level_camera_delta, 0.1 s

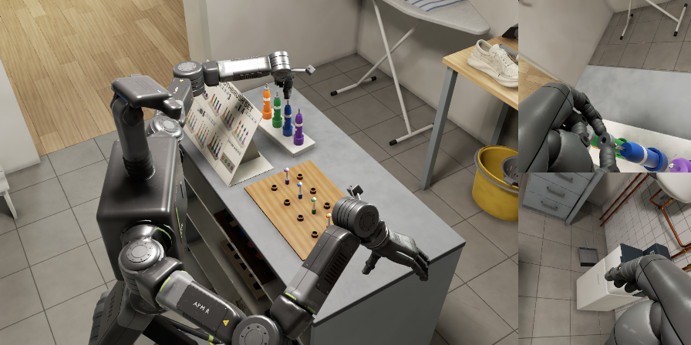R 271 1009 764, 0 100 0, 100 0 4, 96, tips 15 -12 123, 21 106 124, 4 106 125, -13 107 122, -28 104 102. L 75 1185 1693, 0 100 0, -18 0 -98, 5, tips 18 -32 106, 18 -60 108, 7 -44 65, -10 -42 57, -22 -41 52. Base. Camera 1398, -2 68 73, 100 3 0

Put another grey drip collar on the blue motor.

R500500500500500500500 L497514507500500500495t500498498i501505498m500500500r500500500l501501501 B500500500
